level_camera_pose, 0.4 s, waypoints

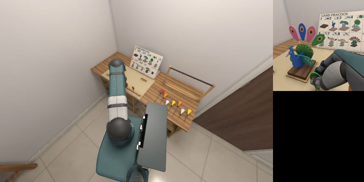R -188 842 762, -56 72 42, 59 -2 81, 0, tips 15 38 125, 21 52 126, 4 52 126. Base. Head -78 54. Camera 1718, 0 81 58, 100 0 0
R453711441444572542559498581000t500500500i500500500m500500500 B500500500 E500500

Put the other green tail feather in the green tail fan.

R453709440t501513495i499492497m500494497
